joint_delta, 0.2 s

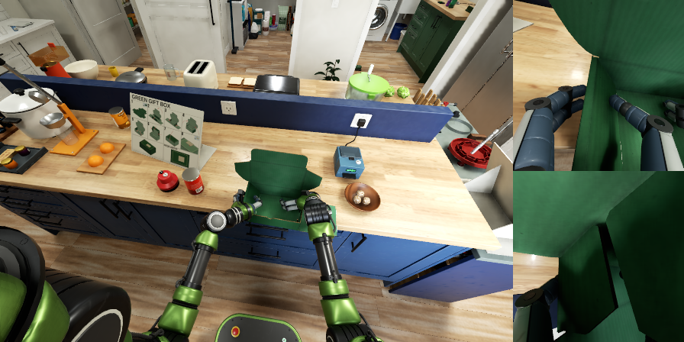R joints -12 1 97 -16 -46 -98, 616 -66 933, 47 55 -69, -71 70 8, 60, tips 0 -39 146, 12 37 147, -12 38 147. L joints -4 -10 105 59 -49 50, 583 107 959, 86 -8 -51, -4 -100 9, 31, tips 0 23 143, 12 -24 145, -12 -26 145. Torso joints 709. Base. Head 8 50. Camera 105 10 1711, 64 9 -77, 14 -99 0

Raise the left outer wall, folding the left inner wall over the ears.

R490494483462514526506t500501500i500513503m500500500 L483556499342403660469t500485495i500519495m500516496 T499 B500500500
